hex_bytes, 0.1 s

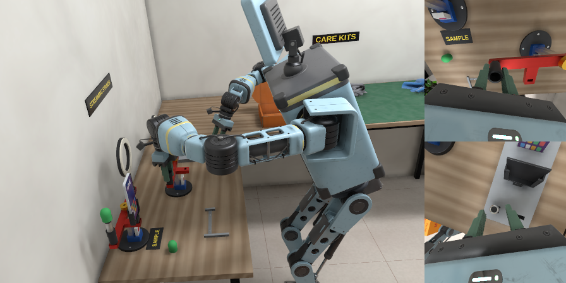R -54 817 1545, -40 89 -22, -50 -1 87, 44. L -229 727 1125, 0 100 0, 31 0 95, 27. Base. Camera 1703, -4 47 88, 100 9 0

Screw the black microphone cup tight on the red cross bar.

8008008008008008009A08008008008008008009F3800800800
